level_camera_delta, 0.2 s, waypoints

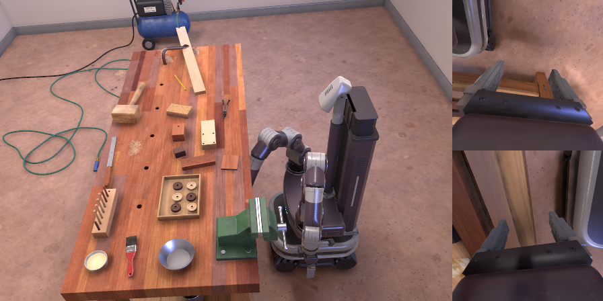R -46 1676 1296, -6 98 17, 100 6 4, 84. L 226 1548 904, 0 100 1, 1 1 -100, 94. Camera 1752, -5 69 72, 100 8 0

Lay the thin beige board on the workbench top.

R458508481500500501500 L500500500500500500500
